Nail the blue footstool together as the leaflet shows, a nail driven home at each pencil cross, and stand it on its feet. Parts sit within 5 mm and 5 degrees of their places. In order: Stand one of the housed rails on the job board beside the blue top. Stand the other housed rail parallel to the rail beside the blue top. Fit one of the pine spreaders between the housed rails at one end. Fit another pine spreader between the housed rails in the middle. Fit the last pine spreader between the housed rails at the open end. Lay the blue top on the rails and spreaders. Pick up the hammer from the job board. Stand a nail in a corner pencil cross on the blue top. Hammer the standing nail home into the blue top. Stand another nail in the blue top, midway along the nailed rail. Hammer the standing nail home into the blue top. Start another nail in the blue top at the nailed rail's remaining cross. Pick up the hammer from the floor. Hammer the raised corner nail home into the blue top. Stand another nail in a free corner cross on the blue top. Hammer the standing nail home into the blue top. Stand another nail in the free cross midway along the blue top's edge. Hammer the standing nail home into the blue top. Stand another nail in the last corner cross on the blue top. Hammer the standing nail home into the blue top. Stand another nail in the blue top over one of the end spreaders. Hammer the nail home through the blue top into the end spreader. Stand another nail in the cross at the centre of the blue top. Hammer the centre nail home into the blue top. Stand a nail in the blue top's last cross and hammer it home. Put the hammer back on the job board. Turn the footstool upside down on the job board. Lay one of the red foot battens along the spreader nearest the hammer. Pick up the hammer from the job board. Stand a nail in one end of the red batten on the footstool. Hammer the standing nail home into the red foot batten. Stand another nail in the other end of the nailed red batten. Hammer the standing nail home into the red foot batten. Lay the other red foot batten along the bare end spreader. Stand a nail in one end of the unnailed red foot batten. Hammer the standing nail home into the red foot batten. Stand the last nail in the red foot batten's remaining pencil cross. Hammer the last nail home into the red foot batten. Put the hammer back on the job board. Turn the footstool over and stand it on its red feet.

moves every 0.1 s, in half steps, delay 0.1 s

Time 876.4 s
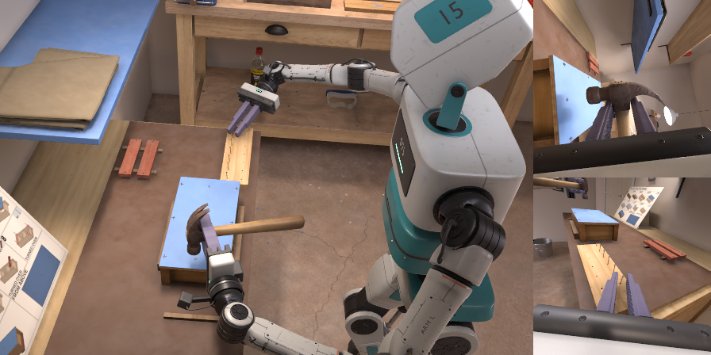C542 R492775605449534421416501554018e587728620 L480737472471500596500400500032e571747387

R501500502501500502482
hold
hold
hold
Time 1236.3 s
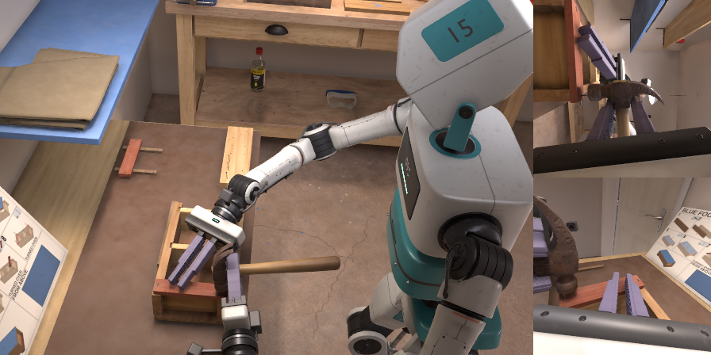C542 R467755443449533421416499554014e551739553 L497741448490494599483402493031e577748364

L506330479535500544500e490506509
L508442493509502514500e494498502
L493634517474500464500e510498493
L484730524455500439500e508494491
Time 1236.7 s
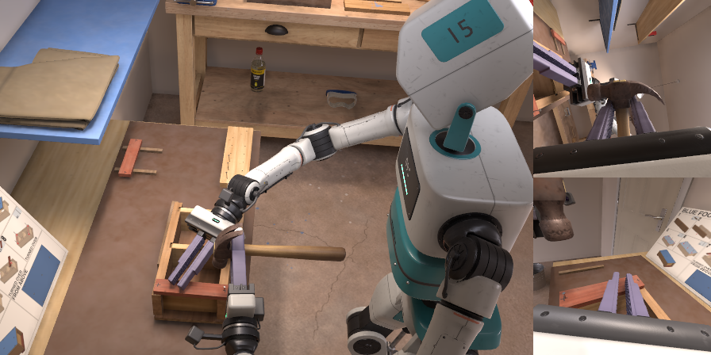C542 R467755443449533421416500554014e551739553 L498724446492483598500401483031e576748364

L497548503494500487500e504500499
L510358480528498542500e497504505
L508330479535500544500
L506442494509502514500
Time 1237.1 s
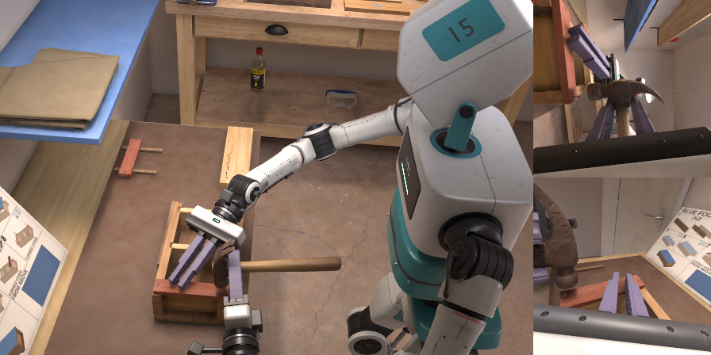C542 R466755443449533421416500554014e551739553 L498723446492480598501402480031e576749365

L492632515475500466500
L484730524455498439500e508496491
L497546505494500487500e505498496
L511358482526500542500e497502503
